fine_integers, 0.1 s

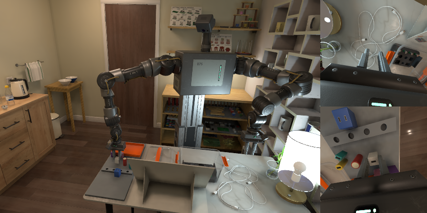R 168 -586 64, 0 0 -100, -31 -95 0, 26. L 449 158 233, 8 -5 -100, -23 -97 3, 26. Base. Camera 1248 -516 838, -92 18 -36, 18 98 3
16791,-58564,6362,-31007,4971,-37,2607,44875,15765,23263,30796,-3533,1327,2616,0,0,0

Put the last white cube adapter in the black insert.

17196,-57596,10940,-31003,4976,-42,101,44832,15804,23282,30790,-3532,1335,2616,2,-7,-1
